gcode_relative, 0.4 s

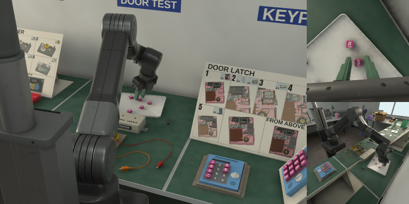R 782 96 807, 20 32 -93, 85 -53 0, 28. Base. Camera -589 -344 1562, 85 23 -48, 27 -96 1

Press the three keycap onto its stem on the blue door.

G91 G1 X-0.1 Y-0.3 Z2.0 A0.0 B0.0 C0.0 S0.0
